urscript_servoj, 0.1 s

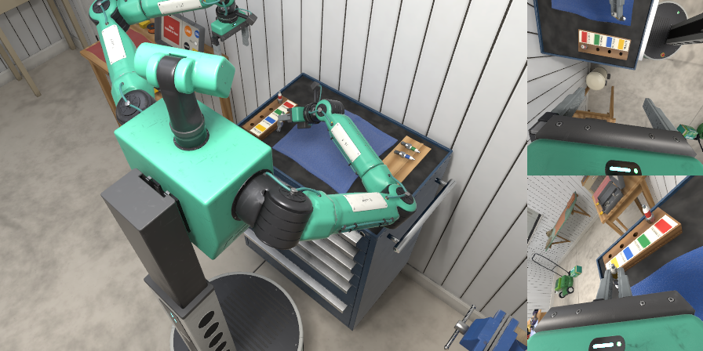R joints 55 19 -71 95 -88 51 -4, 515 147 1070, -15 83 -54, 83 -20 -53, 11. L joints 114 65 -96 116 -74 100 -39, 488 336 1284, -1 0 -100, -100 1 1, 110. Torso joints 796. Base. Camera -299 -613 2175, 41 46 -79, 68 -73 -7
servoj([0.9632, 0.3296, -1.2335, 1.6618, -1.5286, 0.8964, -0.0637]) # right
rq_move(230) # right
servoj([1.9859, 1.1397, -1.6829, 2.0206, -1.2998, 1.7390, -0.6842]) # left
rq_move(0) # left
set_torso([0.796])
set_base([0.000, 0.000, 0.0000])

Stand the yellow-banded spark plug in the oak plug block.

servoj([0.9340, 0.2493, -1.2401, 1.6406, -1.5653, 0.8359, -0.3377]) # right
rq_move(255) # right
set_base([0.000, 0.000, -0.0001])
